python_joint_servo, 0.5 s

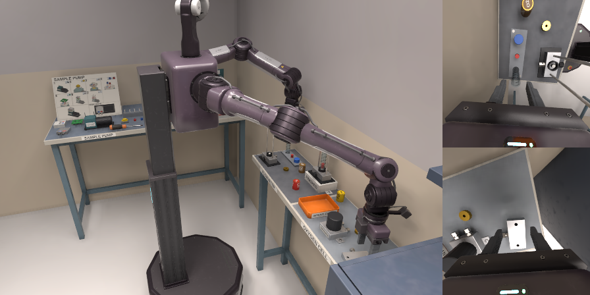R joints 84 64 -120 42 -62 24 -91, 437 -653 51, 0 0 -100, -25 -97 0, 60. L joints 102 11 -120 74 -66 18 62, 553 63 135, 0 0 -100, -100 5 0, 42. Torso joints 791. Base. Camera -212 -1219 805, 27 85 -46, 95 -31 -2
right.servo_j([1.460, 1.112, -2.098, 0.730, -1.083, 0.417, -1.583])
right.gripper.move(0.060)
left.servo_j([1.773, 0.189, -2.099, 1.293, -1.147, 0.322, 1.075])
left.gripper.move(0.042)
torso.move(0.791)
base.move(0.000, 0.000, 0.000)

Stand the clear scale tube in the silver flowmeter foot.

left.servo_j([1.701, 0.170, -2.122, 1.242, -1.104, 0.288, 1.058])
left.gripper.move(0.017)
